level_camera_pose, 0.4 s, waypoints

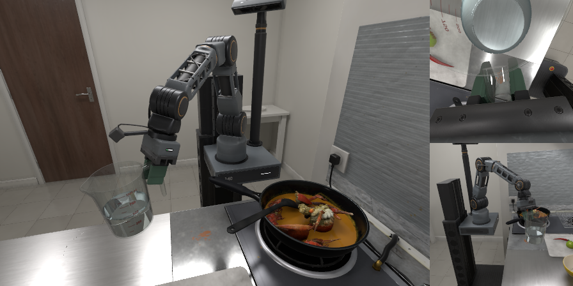R -160 279 450, -27 93 -23, -62 1 78, 22. Camera 503, -1 39 92, 100 2 0
R460570362473593477438501578022

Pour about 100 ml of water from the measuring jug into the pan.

R474560367483595474417500556000
